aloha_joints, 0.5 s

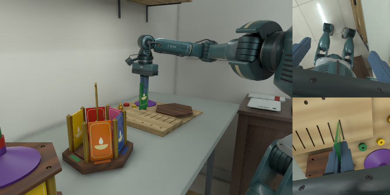R joints 101 113 -92 104 -94 97 -34, 241 -601 130, 2 -4 -100, 40 -91 4, 2. L joints 154 11 -113 78 -29 100 -121, 351 26 451, 0 0 -100, 0 -100 0, 110. Torso joints 380. Base. Camera 677 224 345, -46 -85 -26, -88 48 1
[2.687, 0.195, -1.970, 1.355, -0.500, 1.750, -2.115, 1.00, 1.754, 1.979, -1.609, 1.807, -1.647, 1.687, -0.593, 0.02, 0.380, 0.000, 0.000, 0.000]

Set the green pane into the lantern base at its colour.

[2.688, 0.192, -1.969, 1.346, -0.499, 1.757, -2.117, 1.00, 1.775, 1.816, -1.480, 1.940, -1.551, 1.854, -0.085, 0.00, 0.378, 0.000, 0.000, 0.000]
